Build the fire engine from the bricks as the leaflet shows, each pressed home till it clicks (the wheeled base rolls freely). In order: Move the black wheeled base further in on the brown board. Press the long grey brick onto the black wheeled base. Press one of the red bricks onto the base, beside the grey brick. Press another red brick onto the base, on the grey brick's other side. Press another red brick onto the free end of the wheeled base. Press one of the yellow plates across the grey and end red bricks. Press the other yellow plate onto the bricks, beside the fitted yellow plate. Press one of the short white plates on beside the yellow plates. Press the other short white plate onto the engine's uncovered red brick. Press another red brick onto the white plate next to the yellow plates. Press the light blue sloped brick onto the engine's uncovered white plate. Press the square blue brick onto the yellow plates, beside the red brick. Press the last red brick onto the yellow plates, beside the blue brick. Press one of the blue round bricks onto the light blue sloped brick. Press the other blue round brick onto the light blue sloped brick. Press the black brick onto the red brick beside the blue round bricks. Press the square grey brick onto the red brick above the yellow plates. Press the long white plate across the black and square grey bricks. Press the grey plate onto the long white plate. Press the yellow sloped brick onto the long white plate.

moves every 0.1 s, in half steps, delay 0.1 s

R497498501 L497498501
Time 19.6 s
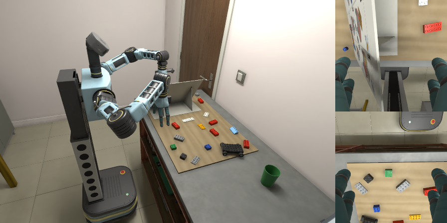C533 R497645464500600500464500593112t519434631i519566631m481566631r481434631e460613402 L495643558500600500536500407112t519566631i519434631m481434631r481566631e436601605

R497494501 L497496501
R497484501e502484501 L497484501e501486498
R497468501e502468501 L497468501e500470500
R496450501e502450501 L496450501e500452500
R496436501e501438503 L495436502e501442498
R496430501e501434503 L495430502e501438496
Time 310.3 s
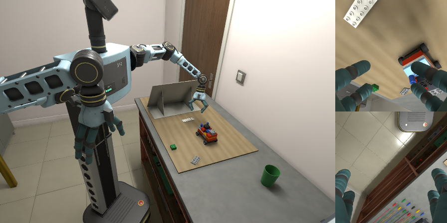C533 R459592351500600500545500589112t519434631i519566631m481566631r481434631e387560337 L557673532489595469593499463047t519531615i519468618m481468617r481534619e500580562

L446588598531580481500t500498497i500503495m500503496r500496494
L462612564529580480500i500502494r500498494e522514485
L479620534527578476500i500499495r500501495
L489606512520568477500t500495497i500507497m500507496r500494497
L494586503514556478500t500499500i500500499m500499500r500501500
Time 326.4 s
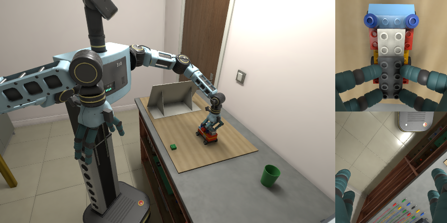C533 R458593351500600500545500589112t519434631i519566631m481566631r481434631e387560337 L578682489500600501591500542020t518518608i519482608m481482608r481518608e523590527

hold
L496500503t500499499i500502499m500501499
L497498501t500500499i500501500m500500499r500500499
L497496501t500502500i500498500m500498500r500502500
L497492501t500503500i500497500m500497500r500503500
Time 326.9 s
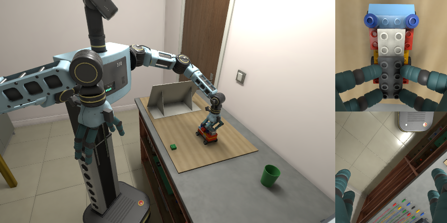C533 R459593351500600500545500589112t519434631i519566631m481566631r481434631e387560337 L578682489500600501591500542020t518518608i519482608m481481607r481518608e523590528

L497480501m500498500
L496466503t500502501m500498501r500502501e502478508
L497444501i500499501
L499430502t500501501r500501501
L499440502m500499501r500501501
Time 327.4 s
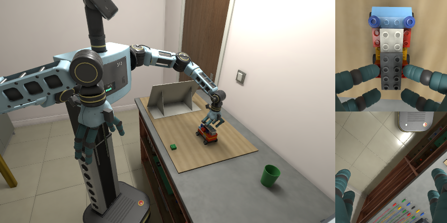C533 R459592351500600500545500589112t519434631i519566631m481566631r481434631e387560337 L578677489500600501591500542026t518521608i519479608m481479608r481521608e523587529

hold
hold
hold
hold
hold
Lt500502503i500498503m500498503r500502503
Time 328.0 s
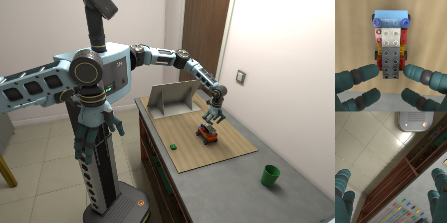C533 R459593351500600500545500589112t519434631i519566631m481566631r481434631e387560337 L578671489499600501591500542027t518522609i519478609m481478609r481522609e523584532

Lt500511513i500489513m500489513r500511513
Lt500525520i500473521m500473521r500527521
Lt500538519i500464520m500464520r500536520
Lt500533510i500466511m500466511r500534511
Li500480504m500480504r500520504
Lt500508500i500488500m500488500r500512500
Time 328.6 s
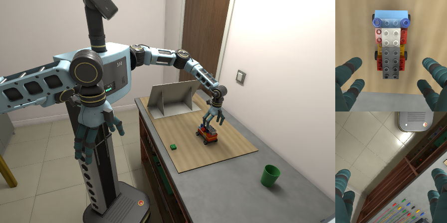C533 R459593351500600500545500589112t519434631i519566631m481566631r481434631e387560337 L578671489499600501591500542085t519552631i519451630m481451630r481549630e523584532

Lt500503500
hold
L497480501t500488500i500511500m500511500r500489500
L497448501498496499500
L497408501498492499500
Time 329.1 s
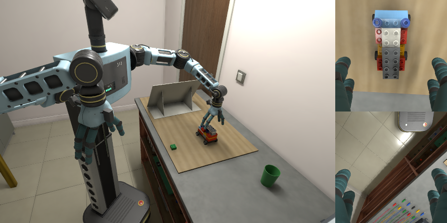C533 R459593351500600500545500589112t519434631i519566631m481566631r481434631e387560337 L578671489499600501591500542112t519566631i519434631m481434631r481566631e523584532

L496374503498488499500t500490499i500509499m500509499r500491499
L494352506498484499500t500489499i500510499m500510499r500490499
L491338513498482499500t500489499i500510499m500510499r500490499
L476346535498482499500t500488500i500511500m500511500r500489500
L457366565498482499500t500494500i500512500m500512500r500488500
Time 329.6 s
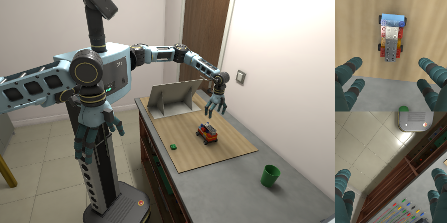C533 R459593351500600500545500589112t519434631i519566631m481566631r481434631e387560337 L578648490501600499587500549076t519545631i519452631m481452631r481547631e520576539

L436402599497482501500t500494500i500505500m500505500r500495500
L422440624497482501500t500496500i500505500m500505500r500495500
L412470639497482501500t500498500i500501500m500502500r500499500
L408490646497482501500t500493500i500511499m500511499r500489499
L407498647498482499500t500499500i500503500m500503500r500497500
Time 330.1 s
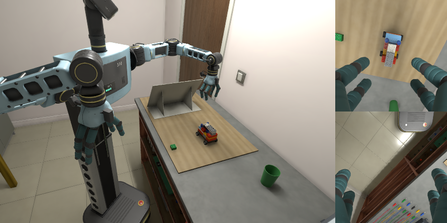C533 R459593351500600500545500589112t519434631i519566631m481566631r481434631e387560337 L567629507502600498581499559058t519536631i519462631m481462631r481538631e506573557

L405500647500482500500t500493500i500510499m500510499r500490499
L405500647500482500500t500502500i500498500m500498500r500502500e360534560
L405500647499482502500
L405500647497484501500
L404502646497484501500
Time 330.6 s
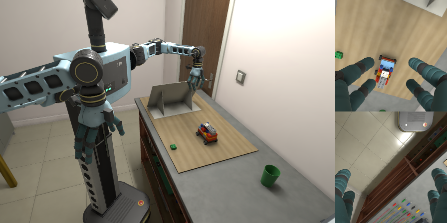C533 R459592351500600500545500589112t519434631i519566631m481566631r481434631e387560337 L552628533504600497574499567048t519532631i519468631m481468631r481532631e479578572

L404502648500482500500e364524510
L404502648500482500500e375520499
L405500647500482500500e386518492
L405500647500482500500e398512487
L404500648500482500500e407510483
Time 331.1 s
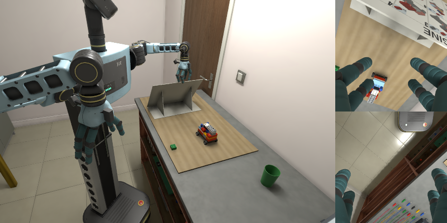C533 R459592351500600500545500589112t519434631i519566631m481566631r481434631e387560337 L534629561505600495566500575053t519535631i519465631m481465631r481535631e454583574

L404500648501482498500e421504482
L404500648499482497500e434502482
L404500648501482498500e447496484
L404504648500482500500e461494488
L405510647500482500500e477498492
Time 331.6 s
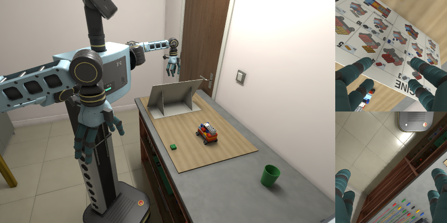C533 R458592351500600500545500589112t519434631i519566631m481566631r481434631e387560337 L514629592508600495555500583053t519535631i519465631m481465631r481535631e438584571

L413532637501482498500
L423568619501482498500
L441606591501482498500
L461638558501482498500e508548493
L479656530501482498500e512558491
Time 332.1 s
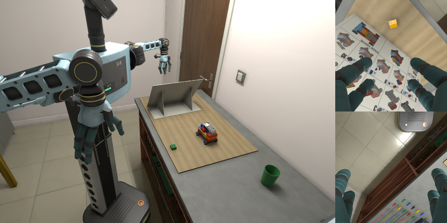C533 R458592351500600500545500589112t519434631i519566631m481566631r481434631e387560337 L499637617510599494545501589053t519535631i519465631m481465631r481535631e436586570

L491666513501482498500e517568486
L496670503501482498500e524556490
L498670499501482498500e532540495
L498662499501482498500e542534498
L497646501502482496500e544542495
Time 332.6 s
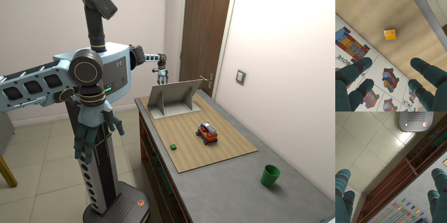C533 R458592351500600500545500589112t519434631i519566631m481566631r481434631e387560337 L497669621512599494534501594053t519535631i519465631m481465631r481535631e440597569

L495622502504482497500e542548491
L497598501504486497500
L497568501503490499500
L498538499
hold
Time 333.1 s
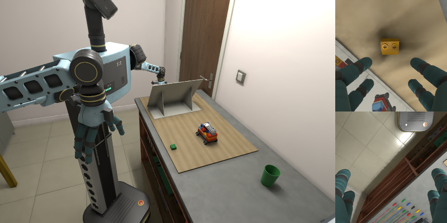C533 R458592351500600500545500589112t519434631i519566631m481566631r481434631e387560337 L497691621514599496524500597053t519535631i519465631m481465631r481535631e449605567

hold
hold
hold
L494504499500498500500t500495500i500505500m500505500r500495500
L489512499
L489526499t500495500i500505500
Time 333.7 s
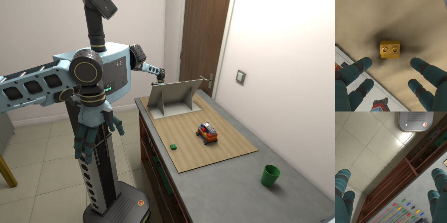C533 R458592351500600500545500589112t519434631i519566631m481566631r481434631e387560337 L496695621514599497523500597053t519535631i519465631m481465631r481535631e450606567

L491538500t500499500i500501500m500501500r500499500
L496538500t500494499i500510498m500510498r500490498
L498532499t500498500i500503500m500503500r500497500
Lt500493499i500510498m500510498r500490498
Lt500501501i500498501m500498501r500502501
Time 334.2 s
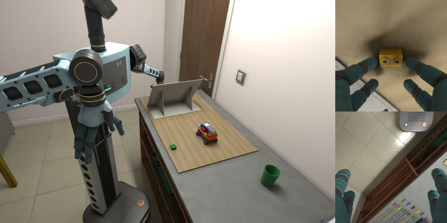C533 R458592351500600500545500589112t519434631i519566631m481566631r481434631e387560337 L495701621514599497522500598037t519527630i519474630m481474630r481526630e453609565

hold
hold
hold
L500500500
hold
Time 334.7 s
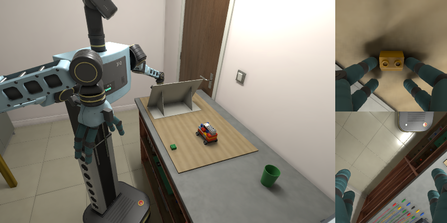C533 R458592351500600500545500589112t519434631i519566631m481566631r481434631e387560337 L495702621514599497522500598039t519528631i519473631m481473631r481527631e454610565

hold
hold
Lt500494500i500506500m500506500r500494500
Lt500488500i500512500m500512500r500488500
Lt500488500i500512500m500512500r500488500
Lt500494498i500510497m500510497r500490497
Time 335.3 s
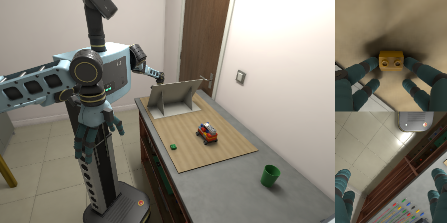C533 R458592351500600500545500589112t519434631i519566631m481566631r481434631e387560337 L495702621514599497522500598030t519523631i519476631m481476631r481524631e455610565

Lt500485493i500525489m500520490r500479490
Lt500477488i500537479m500530482r500470482
Lt500476488i500537479
Lt500475488i500538478m500519488
Lm500519488
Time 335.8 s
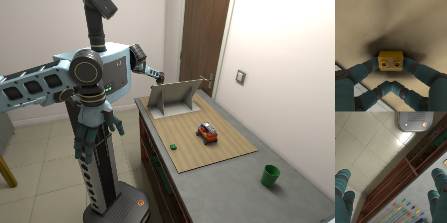C533 R458592351500600500545500589112t519434631i519566631m481566631r481434631e387560337 L495702621514599497522500598025t519520630i519479631m481495625r481505625e455610565

Lt500476489r500481488
L498498499
L498490499
L498482499
L498466499
L498450499500502500500
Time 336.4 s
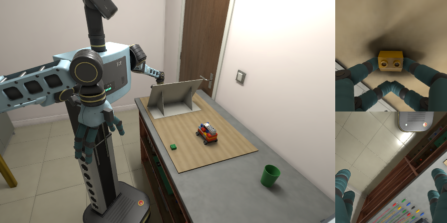C533 R459592351500600500545500589112t519434631i519566631m481566631r481434631e387560337 L495701621514599497522500598025t519520630i519479631m481495625r481505625e453609565

L501426498500512500500
L501406498500526500500e452454512
L500380500500544500500
L498358499500558500500
L498340499500570500500
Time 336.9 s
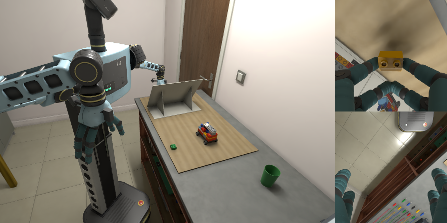C533 R458592351500600500545500589112t519434631i519566631m481566631r481434631e387560337 L495684621513599495536500593025t519520630i519479631m481495625r481505625e445602568

L500332500500574500500e471424516
L500330500498576499500e480428512
L501328498497576501500e491430511
L501328498497576501500e499428511
L502328496499576502500e504430509
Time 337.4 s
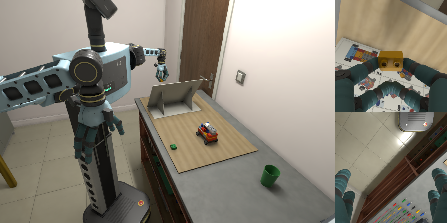C533 R458592351500600500545500589112t519434631i519566631m481566631r481434631e387560337 L495652621509599490575500566025t519520630i519479631m481495625r481505625e439587571

L508332486500576500500
L518338471500576500500i500538477
L539364437498576499500
L560396408497576501500e514466503
L576438380497576501500e516482504
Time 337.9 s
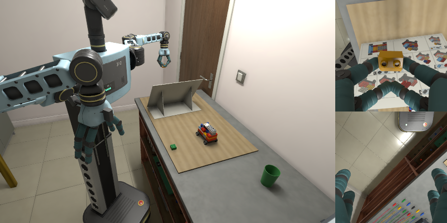C533 R458592351500600500545500589112t519434631i519566631m481566631r481434631e387560337 L499621616503599487598499521025t519520630i519479631m481495625r481505625e440573572

L586468365497576501500e524498506
L592488359497576501500e538502510
L594496355498576499500e547490510
L594498355498576499500e560482511
L593500353498576499500
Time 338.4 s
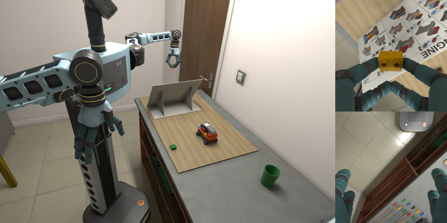C533 R458592351500600500545500589112t519434631i519566631m481566631r481434631e387560337 L515616591496599488596501471025t519520630i519479631m481495625r481505625e445571574

L591500352498576499500
L593500353498576499500
L593500353498576499500
L593500353498576499500
L593500353496576498500
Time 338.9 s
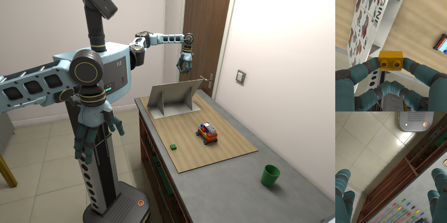C533 R459592351500600500545500589112t519434631i519566631m481566631r481434631e387560337 L533616563490599492569501428025t519520630i519479631m481495625r481505625e461568575

L593498353496574498500
L592498354498574499500
L590498353498574499500
L590500353498574499500
Re500502500 L590502353498574499500e637522413
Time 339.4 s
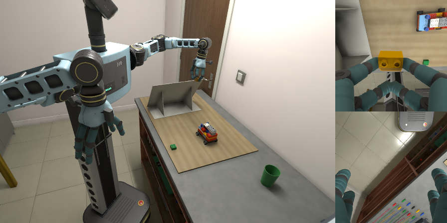C533 R459593351500600500545500589112t519434631i519566631m481566631r481434631e387560337 L552616535486599497526501403025t519520630i519479631m481495625r481505625e488571569

L588514357498574499500
L584534364499576497500
L568570389499576497500
L548610417499576497500t500477490i500539476
L527642451499574497500
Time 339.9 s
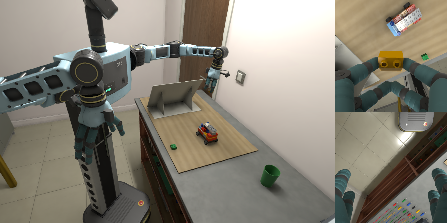C533 R459593351500600500545500589112t519434631i519566631m481566631r481434631e387560337 L568623509485599504476500403025t519520630i519479631m481495625r481505625e512575551

L513660477499574497500
L503666495499574497500
L499666502499576497500
L499654502499576497500
L499636502499574497500
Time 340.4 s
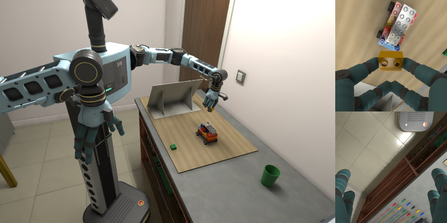C533 R459592351500600500545500589112t519434631i519566631m481566631r481434631e387560337 L571653504489599510432500427025t519520630i519479631m481495625r481505625e516584544

L497610501499566497500
L496584503499554497500
L495552504499534497500
L498526504
L499510502498508499500
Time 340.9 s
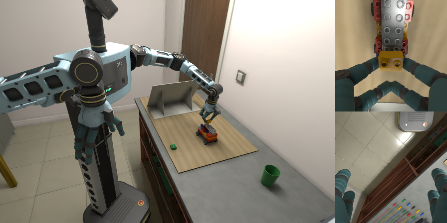C533 R459593351500600500545500589112t519434631i519566631m481566631r481434631e387560337 L571671504493599513410500456025t519520630i519479631m481495625r481505625e517590541

L499502502
hold
hold
L498506499502500496500
L497514496503500495500
L498516495503500495500
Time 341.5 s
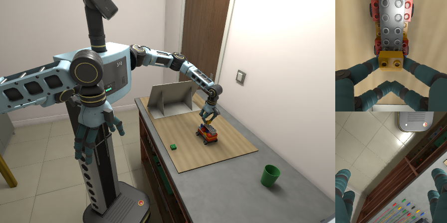C533 R459593351500600500545500589112t519434631i519566631m481566631r481434631e387560337 L571673504494599513409500459025t519520630i519479631m481495625r481505625e517591541

L497514496
L498508499
L497506501501500498500
L499508502
L499514502
